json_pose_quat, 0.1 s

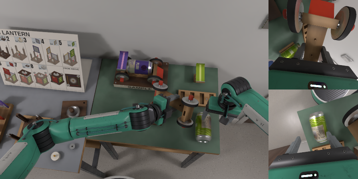R 404 -499 120, -18 10 -98, 31 95 4, 84. L 486 -345 133, 42 -73 -53, 61 -20 76, 51. Camera 142 -183 1046, 42 0 -91, -9 -100 -4
{"right": {"position": [0.404, -0.499, 0.120], "rotation": [0.097, -0.154, -0.983, -0.036], "gripper": 0.084}, "left": {"position": [0.486, -0.345, 0.133], "rotation": [0.482, 0.776, 0.407, 0.018], "gripper": 0.051}}

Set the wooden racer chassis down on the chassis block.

{"right": {"position": [0.399, -0.505, 0.111], "rotation": [0.088, -0.108, -0.990, -0.012]}, "left": {"position": [0.485, -0.339, 0.157], "rotation": [0.441, 0.718, 0.536, -0.051], "gripper": 0.041}}
